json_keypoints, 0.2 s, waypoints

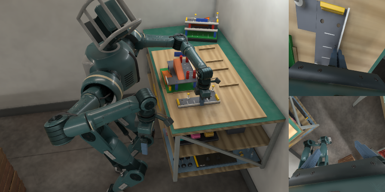R 287 -385 257, 0 0 -100, 0 -100 0, 110. L 488 111 26, 0 1 -100, 33 -94 -1, 3. Base. Camera 446 -1041 1071, -18 73 -66, 98 21 -4
{"right": {"points": [287.3, -385.1, 377.2, 287.3, -320.0, 257.2, 287.3, -450.0, 257.2]}, "left": {"points": [487.9, 110.6, 146.1, 491.8, 100.4, 26.0, 484.1, 122.2, 26.1]}, "base": [0.0, 0.0, 0.000]}

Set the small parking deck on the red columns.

{"left": {"points": [487.9, 110.6, 161.1, 491.3, 101.9, 41.0, 484.6, 120.7, 41.1]}, "base": [0.0, -0.1, 0.000]}
